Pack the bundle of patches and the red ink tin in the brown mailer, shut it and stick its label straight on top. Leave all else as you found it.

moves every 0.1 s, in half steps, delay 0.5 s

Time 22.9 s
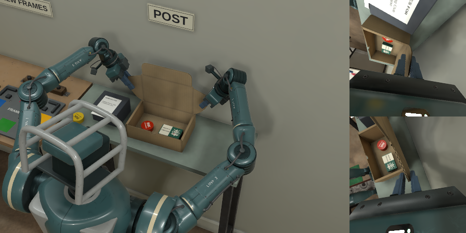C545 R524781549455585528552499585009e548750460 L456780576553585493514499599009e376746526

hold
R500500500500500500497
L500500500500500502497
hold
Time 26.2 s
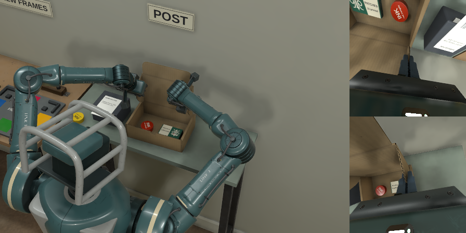C545 R511781544524581553591499459002e542729455 L463780564518581556405500530002e383718512

R495522484533500489500 L493528484531500490500e509520515
R495524486533500487500 L493530486533502489500e515524517
R497526488531500488500 L493530490531502490500e522530520
R497526490531498488500 L495530490531500490500e532536524
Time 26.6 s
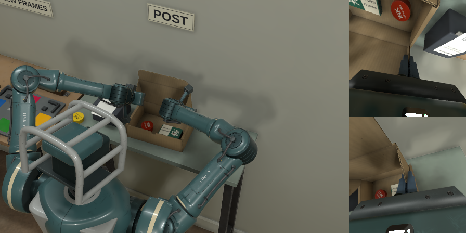C545 R509784541530565569591501459002e545729451 L462783561524565572405502530002e379720513

R495524492527500490500e486522529 L495528492527498490500e534534522
R496518494520500495500e466488529 L498522496518500493500e527526514
R498510498508498497500e465470517 L498514498508500497500e515516509
R498504500502498500500e482480505
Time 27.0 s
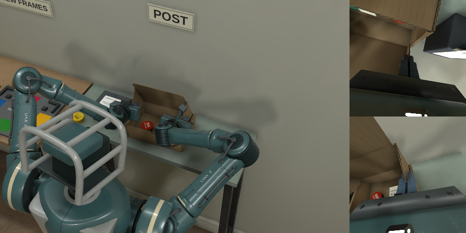C545 R508789537536541584592502460002e545734455 L460787557530541586405502532002e382725516

R500502500
hold
hold
hold
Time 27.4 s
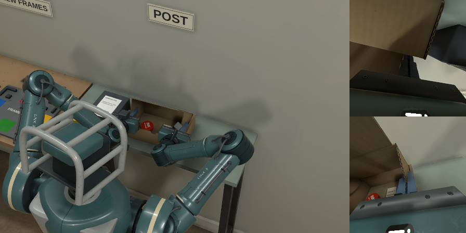C545 R508793536537521590592503461002e540734461 L460791555533521592406503533002e388730519

L500506500498500502514
hold
hold
hold
L495498488
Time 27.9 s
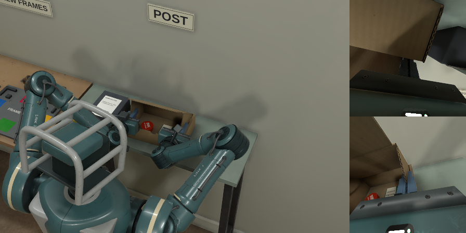C545 R508793536537520591592503462002e539733461 L460791555533520592406503533002e388730520

L487492467
L482484441500500500534e499482490
L478478423500500502500e507474485
L488474425501506512500e508468479
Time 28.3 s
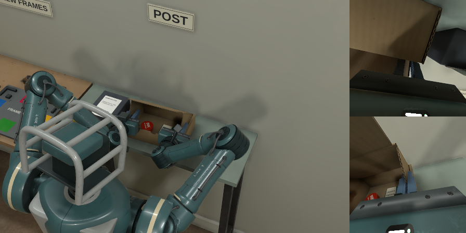C545 R508793536537520591592503462002e539733461 L460792555533521592406503533016e388731520

L510470441500512524500e508458473
L525468456500516532500e506452467
L529468462500518532500e503452464
L529468462500518532500
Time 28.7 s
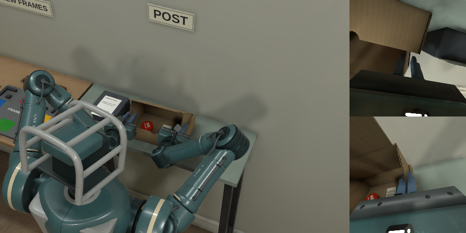C545 R508793536537520591592503462002e539733461 L456789543533521592406502533026e388727518

L528466466501518534500
L526462470500520532500
L524456476502524528500e471464462
L523450480506528524500e459468465
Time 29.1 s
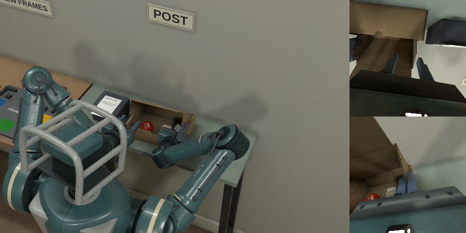C545 R508793536537520591592503462002e539733461 L460782532538528588412483543050e389717511

L521446486507530519500e448478472
L519442491507532518500e440484476
L518442493507532516500e440488476
L516440493509532517500e441500486
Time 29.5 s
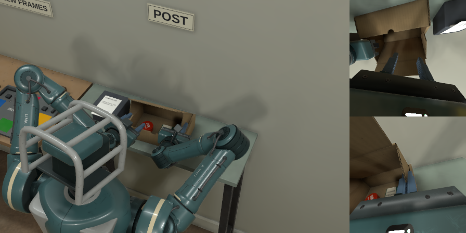C545 R508793536537520591592503462002e539733461 L465774525543537582426462556050e386709503

L516442495509532517500e444514500
L516450501507532518500e454512501
L517462509507532519500
L517476517506530522500
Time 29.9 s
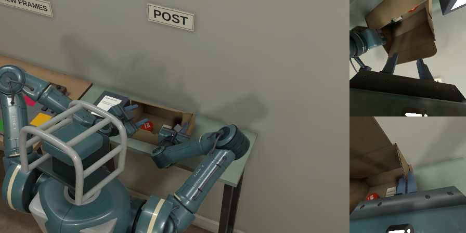C545 R508793536537520591592503462002e539733461 L470761523556539573447450568050e374705497

L516496529504528526500
L517510537502526528500
L517520543500526528500
L518524547500526530500
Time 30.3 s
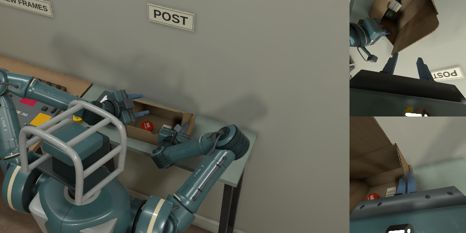C545 R508793536537520591592503462002e539733461 L473750523567543561472440574050e364707496

L516524547502526530500
L513526537502524526500
L508530523502520522500
L501542508503512516500
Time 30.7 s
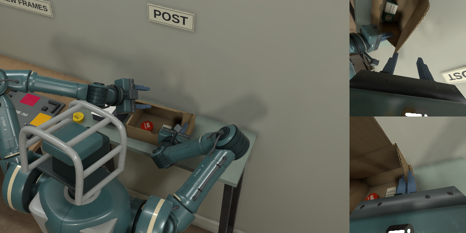C545 R508793536537520591592503462002e539733461 L477751530567556548500436577050e365709500

L495550492506504506500e502498498
L490550479508500499500e495488488
L491556483510500499500
L496558494510500499500
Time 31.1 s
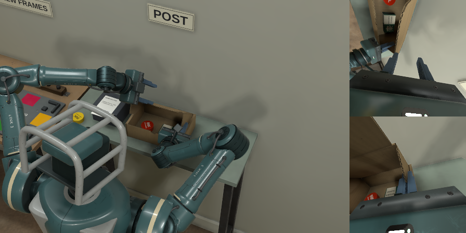C545 R508793536538520590592502461002e539733461 L479757538562570536527438574050e370715508

L500558506510500497500
L503552514510500497500
L503540518508500499500
L503524512506500502500
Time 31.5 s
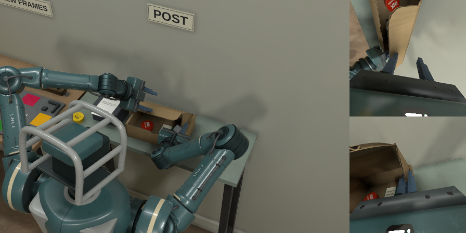C545 R507793535537519591592502462002e539734461 L478765535563567539527434570050e370714507

L498512502502500502500
L495500492
L493486486
R500502500498500502500 L493482484e493484482
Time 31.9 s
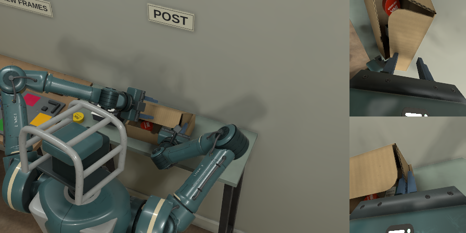C545 R507793535537519591592502462002e539734461 L479774538565562544525429565050e373716509

L493486488
R500502500500500502514 L496492494
hold
L500500500
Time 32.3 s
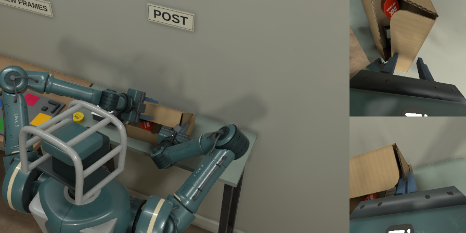C545 R507793536537520591592503462002e539733461 L479773537565562544525428565050e372715508

hold
R495498488
R485492465
R480486443498500500500e499482490
